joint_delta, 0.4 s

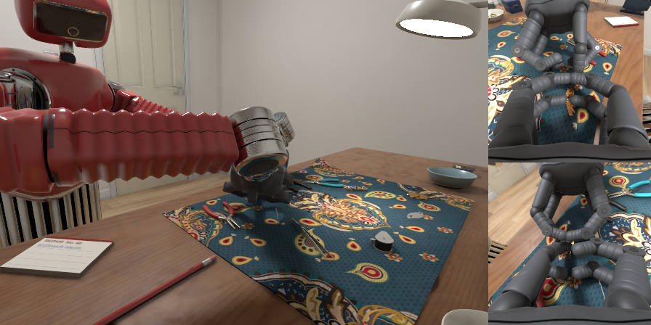R joints 99 59 -85 86 -44 63 -154, 627 -217 22, 8 81 -58, 98 -17 -10, 0, tips 0 -2 147, 18 11 108, -18 11 108, -18 -11 108. L joints 84 -6 -48 47 -79 77 -160, 628 -206 20, -27 -85 -46, -95 30 0, 0, tips 19 5 131, 18 -5 132, -18 -12 130, -18 8 129. Torso joints 186. Camera 594 -757 222, 0 97 -25, 100 1 2

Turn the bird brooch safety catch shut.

R503514504506500510501500t500507497i500501501m500500501r500500500 L498500500502500501501501t500492495i500514492m500510495r500493495
